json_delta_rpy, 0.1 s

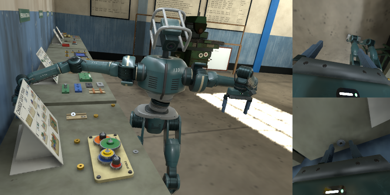R 151 -820 24, 2 -16 -99, 99 14 0, 47. L 272 373 208, -1 0 -100, 0 -100 0, 110. Base. Camera 1277 -156 607, -94 5 -34, 2 99 10

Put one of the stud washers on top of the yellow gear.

{"right": {"position": {"x": -0.2, "y": -0.5, "z": -3.1}}}
